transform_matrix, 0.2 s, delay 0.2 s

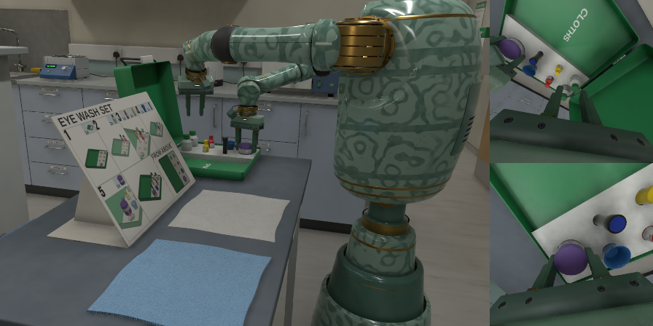R 528 -99 865, 0 0 -100, 100 9 0, 52. L 651 39 999, 21 -21 -96, 69 72 -1, 32. Base. Camera -215 1111 1249, 50 -81 -30, -85 -53 3
right matrix: -0.086 0.996 0.004 0.528 0.996 0.086 0.005 -0.099 0.005 0.004 -1.000 0.865; gripper: 0.052
left matrix: -0.692 0.691 0.207 0.651 0.660 0.723 -0.205 0.039 -0.292 -0.005 -0.956 0.999; gripper: 0.032
base: 0.000 0.000 0.000

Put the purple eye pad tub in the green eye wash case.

right matrix: -0.085 0.996 0.004 0.528 0.996 0.085 0.004 -0.099 0.004 0.005 -1.000 0.863; gripper: 0.047
